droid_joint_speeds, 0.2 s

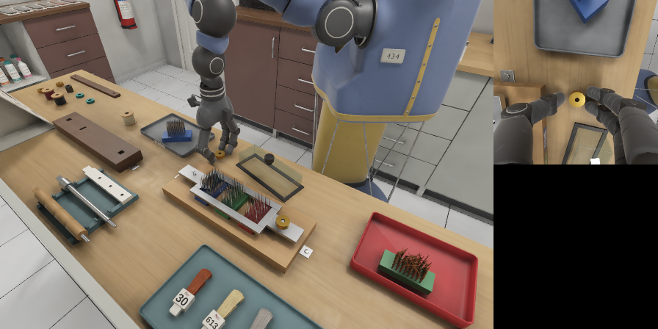R joints 13 118 -21 132 -67 16 -18, 425 -593 23, 0 0 -100, -82 57 0, 36, tips 0 -30 176, 15 29 178, -15 29 178. Torso joints 497. Base. Camera 1036 -486 512, -75 -3 -66, -3 100 -1

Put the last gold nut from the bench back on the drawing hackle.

[0.00, 0.00, 0.00, 0.00, 0.00, -0.01, 0.00, 0.88, 0.000, 0.013, -0.002, 0.000, -0.010, -0.002, 0.000, -0.008, -0.002, 0.000, 0.000, 0.000, 0.00]
